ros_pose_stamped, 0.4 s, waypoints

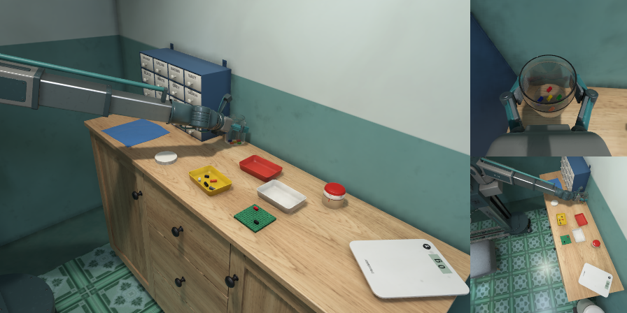R 941 -298 64, 90 9 -43, 10 -99 0, 78. Camera 86 -1166 613, 61 62 -49, 73 -68 4
pose: {position: {x: 0.9407, y: -0.2979, z: 0.0642}, orientation: {x: -0.845, y: -0.043, z: -0.532, w: 0.028}}
gripper: {position: 0.0780}

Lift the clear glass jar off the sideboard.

pose: {position: {x: 0.9277, y: -0.2981, z: 0.1008}, orientation: {x: -0.845, y: -0.043, z: -0.532, w: 0.028}}
gripper: {position: 0.0684}
